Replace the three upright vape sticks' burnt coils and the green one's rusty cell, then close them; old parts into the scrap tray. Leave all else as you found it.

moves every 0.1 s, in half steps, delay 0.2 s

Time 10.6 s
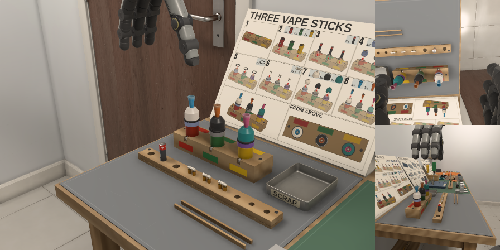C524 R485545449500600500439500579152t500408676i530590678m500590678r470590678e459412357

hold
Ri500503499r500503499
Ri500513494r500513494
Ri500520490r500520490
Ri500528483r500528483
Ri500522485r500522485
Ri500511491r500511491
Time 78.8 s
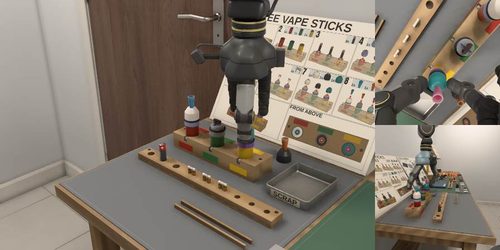C524 R525582435500600500537500593031t500471676i530602674m500526678r470595676e488429365

R501498498500598500500t500496500i500515490r500522486
R501500498500598500500i500515489m500502500r500518488
R498500499500598500500i500510492r500513490
R498500499500598500500i500507494r500508494
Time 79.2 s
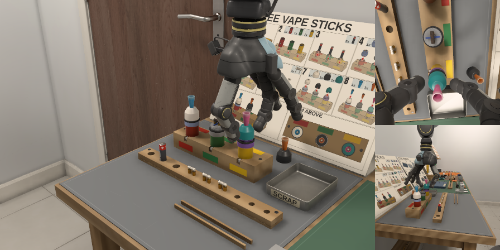C524 R525582435500600500591500542042t500466676i530617663m500532678r470616664e480428371

R500500500500596500500t500502500i500504496m500498500r500506495
R502500501500588500500t500505500m500495500
R500500500500576500500m500495500r500501499
R500500500500552500500t500505500m500495500
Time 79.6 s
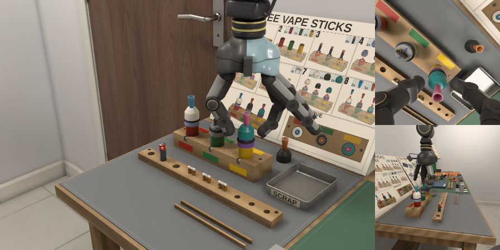C524 R525582435500600500596500471039t500468676i530624657m500530678r470624657e473428377

R500500500498526499500t500505500m500495500
R500500500498504499500t500505500m500495500
R501500498500482500500t500503499i500499501m500495498r500499501
R501500498500452500500t500506498i500496504m500491497r500494505
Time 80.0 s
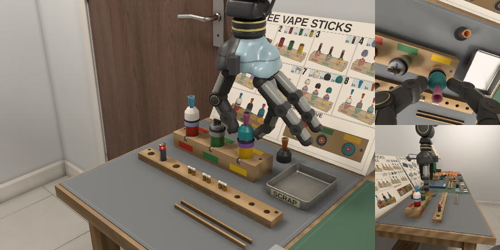C524 R525582435500600500586500448029t500473676i530624657m500525679r470625657e470428380

R501500498500426500500t500508497i500493506m500486495r500493506
R500500500500410500500i500492506m500488496r500492506
R500498500500402500500t500509497i500492506m500487496r500492506
R500498500500400500500i500492506r500492506
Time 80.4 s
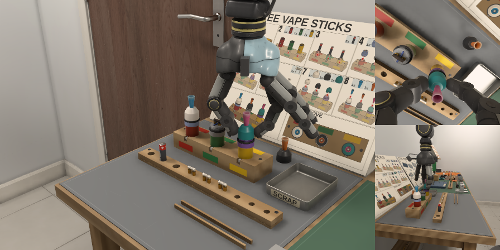C524 R525582435500600500600500496027t500474676i530618662m500524678r470618662e475428376

R500498500500402500500i500492505r500492505e542502465
R500498500500402500500i500492505r500492505
R500500500499402502500i500492505r500492505
R500498500499402502500i500492505r500492505
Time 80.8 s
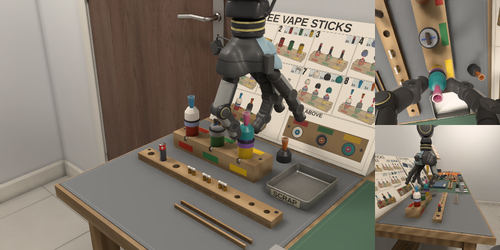C524 R525582435501600500575500566027t500474676i530608669m500524678r470608669e483428369

R500498500502402501500i500492505r500492505
R500498500502406501500i500491504r500493504
R500498500500418500500
R500500500500438500500
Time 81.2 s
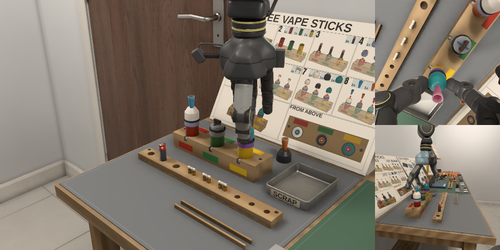C524 R525582435500600500510500599027t500474676i530599674m500524678r470599675e491430362

R500498500500468500500
hold
hold
hold
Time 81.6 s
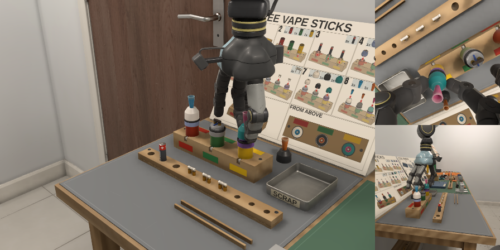C524 R525582435500600500481500598027t500474676i530595676m500524678r470597676e494431360

R500500500500506500500t500506498m500491497
R500500500500512500500t500501500m500498500
R500498500500530500500t500499500m500501500
R500498500500552500500
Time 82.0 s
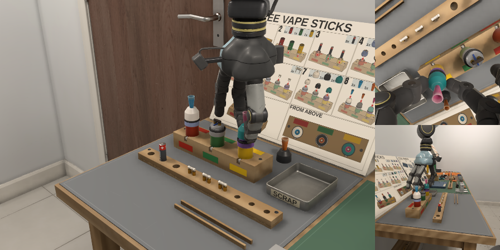C524 R525582435500600500485500599027t500473676i530595676m500524678r470597676e494431360

R498500499500576500500t500499500m500501500
R498500499499592502500t500499500m500501500
R500498500500598500500t500496500i500502499m500504500r500502499
R501498498500598500500t500494500i500513494m500506500r500512493
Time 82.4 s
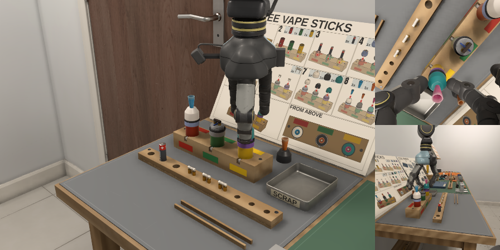C524 R525582435500600500538500592031t500472676i530595676m500526678r470597676e488429365

R498498499500598500500i500517491r500520488
R500500500500598500500t500497500i500519488r500520487e468496526
R500500500500598500500i500516489r500513491
R499500497500600500500i500512491r500507494
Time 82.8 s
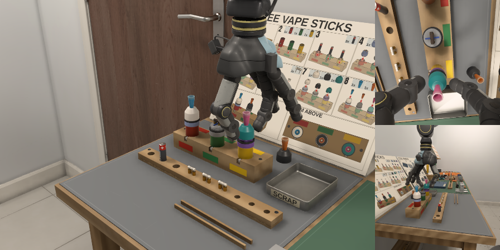C524 R525581435500600500591500541041t500467676i530611667m500531678r470615665e480428371

R498500499500596500500t500503500i500509493m500497500r500506494
R500500500500582500500t500505500m500494500
R502500501498566499500t500505500i500502498
R500500500498544499500t500505500m500494500
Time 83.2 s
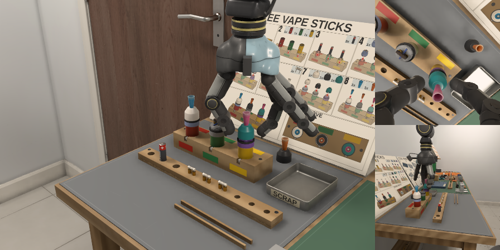C524 R525581435500600500596501471038t500468676i530625657m500529678r470620661e473427377

R500500500500520500500t500505500m500495500
R501500498500498500500t500502500m500499500
R501500498500478500500t500502499i500499501m500495498r500504496
R500500500500450500500t500506498i500493505m500491497r500501499
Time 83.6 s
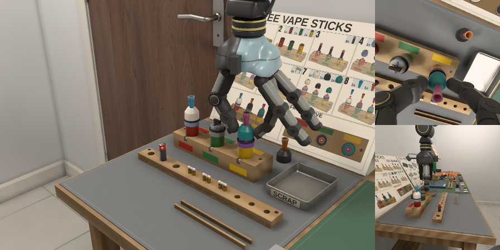C524 R525581435500600500588500453029t500472676i530624657m500524679r470619662e471428379

R500500500500426500500t500508497i500493506m500487495r500497502
R500498500500412500500i500492506r500495504
R500498500500404500500t500509497i500492506m500487496r500495504
R500498500500400500500i500492506r500497502
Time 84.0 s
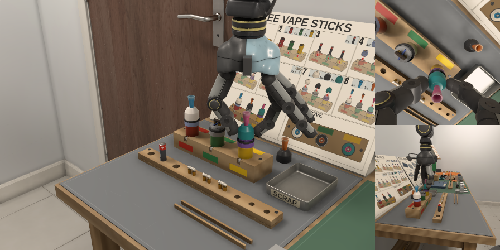C524 R525581435500600500600500502026t500474675i530618663m500523678r470613667e476428375

R500498500500402500500i500492505r500498502e540502464
R500498500500402500500t500508498i500492505r500498501
R501498498501402503500i500492505r500498501
R500498500499402502500i500492505
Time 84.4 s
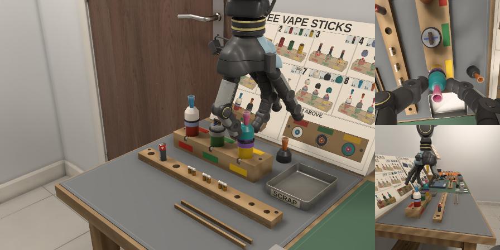C524 R525581435501600500571500570026t500474675i530608669m500523678r470609669e484428368

R500498500500402500500i500492504
R500498500500408500500i500493503
R501500498500424500500
R501500498500448500500i500497502
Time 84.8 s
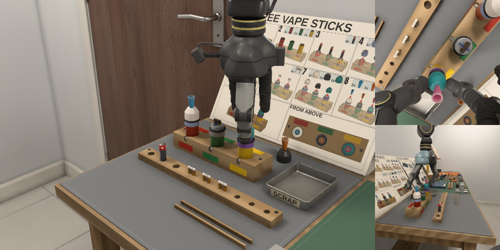C524 R525581435500600500505500600026t500474676i530598675m500523678r470603673e491430362

R500498500
R500496500500496500500
hold
hold
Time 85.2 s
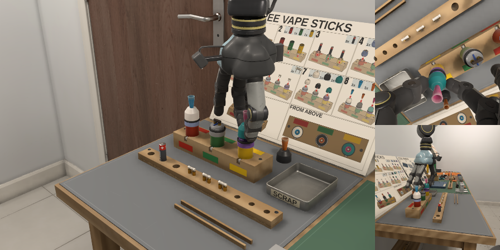C524 R525581435500600500481500598026t500474676i530595676m500523678r470603674e493431360

hold
R500488500
R501472503502498501500
R505456510502492501500
R506456524499486502500
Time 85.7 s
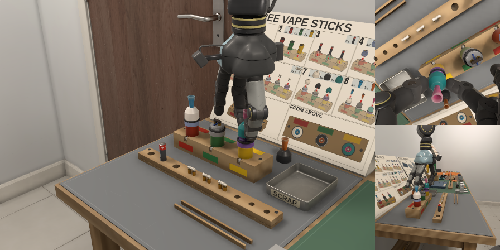C524 R525579435500600500481500598026t500474676i530595677m500523678r470603674e493429358

R511492545500474500500
R514538563500462500500
R518562569500456500500
R516566569500458500500
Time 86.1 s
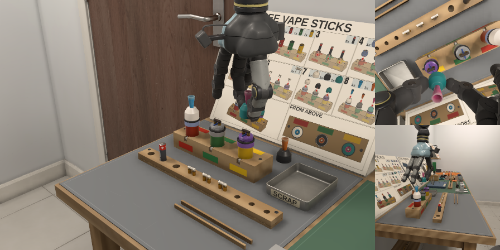C524 R527574442500600500466500594026t500474676i530595677m500523678r470603674e496434361

R513566565501460498500
R514568563501462498500
R511566545503472499500
R506562524503484499500
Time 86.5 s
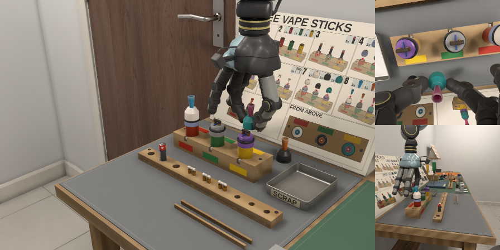C524 R530589457499600499439500579026t500474676i530595677m500523678r470603674e506450373

R501546509
R499528504
R500512500
R501502498
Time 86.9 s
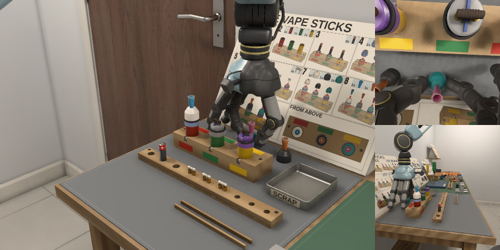C524 R532601462499600500431500572026t500474676i530595677m500523678r470603674e509458377

hold
hold
R501500498t500506498m500491497r500504498
R501502498t500502499m500497499r500502499
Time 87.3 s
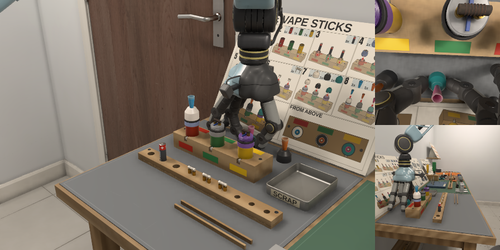C524 R532601462500600500431500572026t500474676i530595677m500523678r470603674e509458377

R500500500500498500500t500499500m500501500r500499500
R500500500r500498501
Rt500499500
R500498500t500499500m500501500r500497502
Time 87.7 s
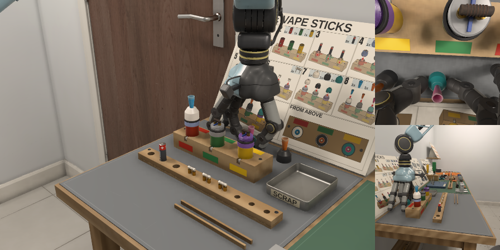C524 R532602462500600500430500571029t500473676i530595677m500525678r470602674e509458377

R500484500t500496500i500504498m500504500r500501500e501494492
R500464500500502500500t500493500i500512493m500507500r500509494e497482486
R498438499500506500500t500495500i500517490m500505500r500515490e486466480
R494422500500514500500t500499500i500518489m500501500r500512492
R481434499500544500500t500499500i500517488m500501500r500515488
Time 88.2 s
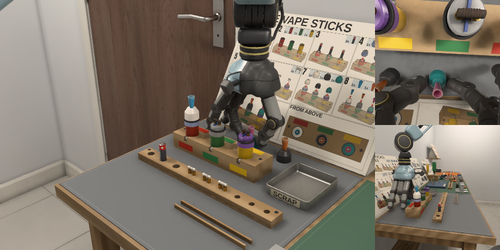C524 R532596462500600500431500572038t500468676i530602673m500529678r470605672e508454374

R470456501500574500500i500512491r500510492
R463468501497588501500i500508493r500508493
R461468500499590502500r500505495
R462468498499592502500t500499500i500502498m500501500r500503497
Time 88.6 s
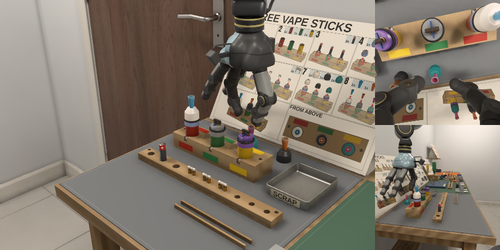C524 R527584462500600501465500594041t500467676i530621660m500531678r470621661e497443375

R462466498500592500500
R461466500500592500500i500501499
R463468501499590502500e447470510
R465468502499588502500t500499500m500501500e450474508
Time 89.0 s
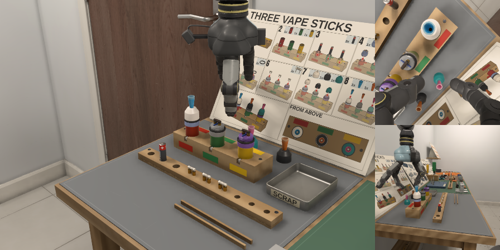C524 R519577462500600501534499594042t500466676i530624657m500532678r470624657e483434378

R464470499499586502500e446474507
R462468498500586500500e442474506
R464468499498588499500e444476506
R464470499498588499500
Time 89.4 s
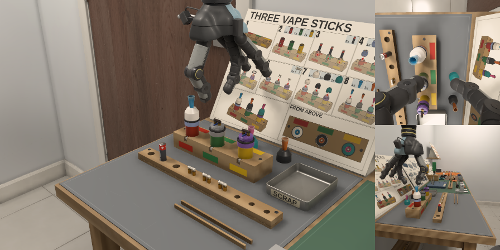C524 R511570462500600501586500552044t500465676i530624657m500532678r470625657e471428380

R463474501500586500500t500499500m500501500
R463484501500586500500
R468498500499578502500
R478520500500550500500
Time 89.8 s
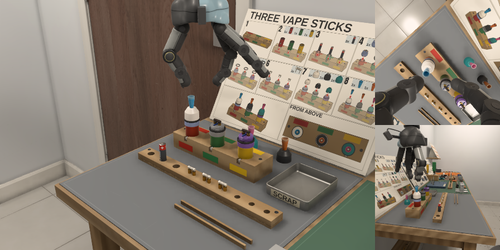C524 R503564462500600500599500487045t500465676i530624657m500533678r470625657e459424381

R492532499500524500500
R498522499
hold
hold
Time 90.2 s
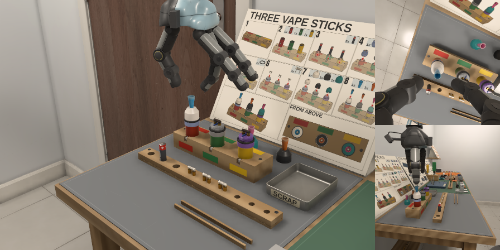C524 R499568462500600500589500455046t500465676i530624657m500533678r470625657e457425384

R500500500500500500500
R500506500t500502500m500497500
R501522498i500500501m500496499
R501540498t500501500m500499500
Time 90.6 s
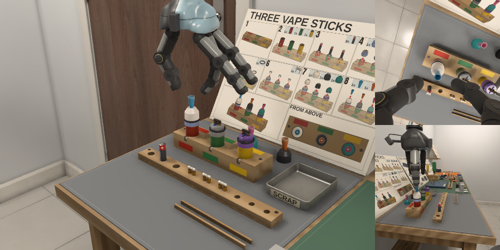C524 R499568462500600500589500455046t500465676i530624657m500533678r470625657e457425384

R500554500m500499500
R501554498t500506499i500497503m500491498r500497503
R501542498t500502500i500500499m500499500r500501500
R501526498t500501500
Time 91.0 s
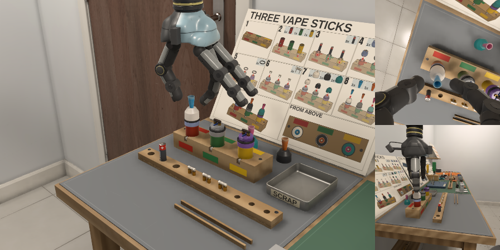C524 R499577462500600500589500455042t500466676i530624657m500531678r470624657e459430389

R498512499r500501499
Ri500503497
Ri500503497
Ri500503497r500502498
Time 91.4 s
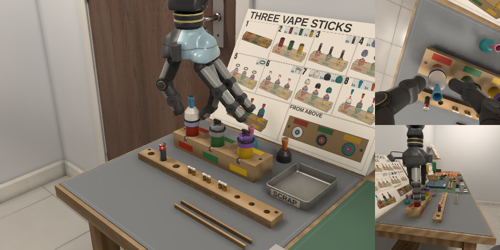C524 R499582462500600500589500455038t500468676i530620661m500529678r470624658e460431391

Rt500502500i500505496m500498500r500502498
Rt500504500m500495500
hold
Rt500504500m500495500
R500502500500498500500t500504500m500496500
